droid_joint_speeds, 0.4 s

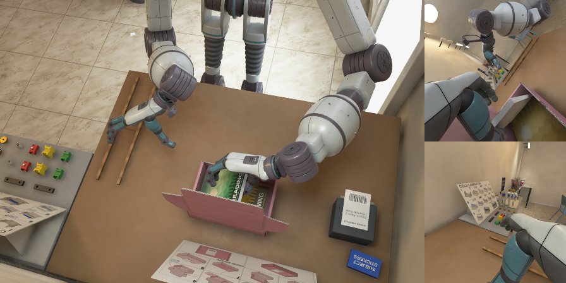R joints 27 4 -30 117 -40 -112 97, 626 -123 964, 47 2 -88, 17 -98 7, 119, tips 22 -39 134, 30 155 135, 5 155 136. L joints 39 39 -24 96 94 -67 -83, 684 174 960, 38 -34 -86, 12 94 -32, 67, tips 22 -10 151, 30 -97 155, 6 -98 154. Torso joints 545. Base. Camera 1055 334 2087, -40 -19 -90, -28 96 -8

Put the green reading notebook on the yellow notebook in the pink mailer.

[0.00, 0.00, 0.00, 0.00, 0.00, 0.00, 0.00, 0.00, 0.000, 0.000, 0.000, 0.000, 0.000, 0.000, 0.000, 0.000, 0.000, -0.07, -0.03, 0.09, -0.16, 0.22, -0.07, -0.28, 0.15, 0.001, 0.036, -0.002, 0.000, -0.034, 0.000, 0.000, -0.035, 0.000, 0.000, 0.000, 0.000, 0.000]
